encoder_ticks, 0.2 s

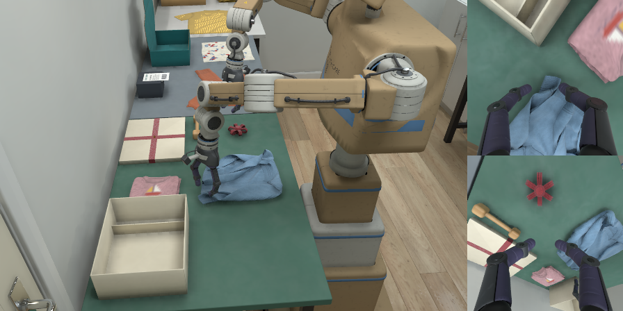R joints 105 39 -116 113 -59 -2 27, 397 -228 951, 15 15 -98, -71 71 0, 32, tips 0 -25 146, 0 24 146. L joints 89 -6 -119 55 -67 7 -74, 475 116 872, 11 10 -99, 67 -74 0, 45, tips 0 31 146, 0 -31 147. Torso joints 556. Base. Camera 393 1047 1694, -1 -80 -60, -100 2 -1
3241,2488,730,3332,1374,2026,2361,32,0,-25,146,0,24,146,3066,1980,690,2678,1286,2128,1211,45,0,31,146,0,-31,147,556,0,0,2048

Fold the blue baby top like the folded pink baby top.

3241,2488,730,3332,1374,2026,2361,32,0,-25,146,0,24,146,3039,1959,674,2638,1309,2115,1211,32,0,24,145,0,-21,145,556,0,0,2048
